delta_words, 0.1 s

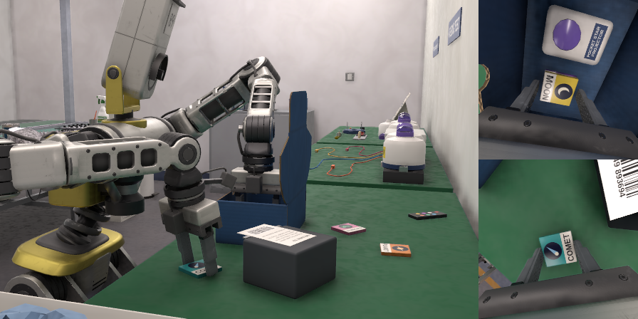R -70 317 885, 15 98 14, 69 0 -73, 55. L 41 307 1105, 0 100 0, 96 0 -29, 67. Base. Camera 332, 0 15 99, 100 0 0

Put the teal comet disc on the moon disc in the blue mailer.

R up 3 tipaway 0 close 4 L up 3 B500500500
